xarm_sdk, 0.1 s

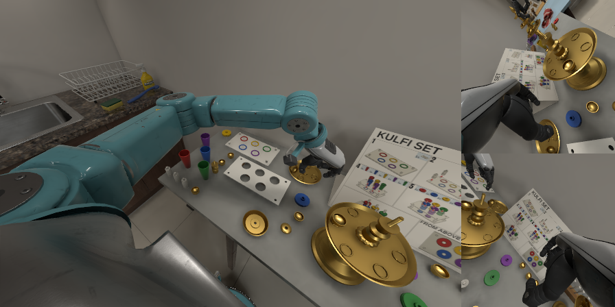R 406 -350 253, 0 0 -100, 98 20 0, 34, tips 15 13 110, 15 81 111, 6 43 75. L 512 19 182, 20 9 -98, -38 93 1, 32, tips 15 -15 125, 15 -80 125, 6 -43 75. Base. Head 36 44. Camera 137 49 538, 57 42 -70, 59 -80 0
right.set_servo_cartesian([406.1, -349.9, 253.1, 179.9, -0.1, 101.6])
right.set_gripper_position(304)
right.move_thumb(15.4, 12.8, 110.5)
right.move_index(15.3, 80.8, 111.1)
right.move_middle(6.3, 43.4, 74.7)
left.set_servo_cartesian([512.0, 18.8, 182.3, 179.5, 12.8, -158.0])
left.set_gripper_position(280)
left.move_thumb(15.0, -15.1, 124.6)
left.move_index(15.0, -80.2, 125.5)
left.move_middle(6.3, -43.2, 74.8)
base.move(0.0, 0.0, 0.0)
head.move(36.5, 44.4)

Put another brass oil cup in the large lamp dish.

right.set_servo_cartesian([406.4, -349.9, 253.1, 180.0, -0.1, 101.6])
right.set_gripper_position(302)
right.move_thumb(15.3, 12.3, 109.7)
right.move_index(15.3, 81.3, 111.6)
right.move_middle(6.3, 43.7, 74.8)
left.set_servo_cartesian([555.0, 37.9, 153.8, 179.6, 19.4, -143.9])
left.set_gripper_position(229)
left.move_thumb(16.0, -21.1, 123.6)
left.move_index(16.0, -74.2, 124.5)
left.move_middle(6.3, -43.2, 71.8)
base.move(0.0, -0.1, 0.0)
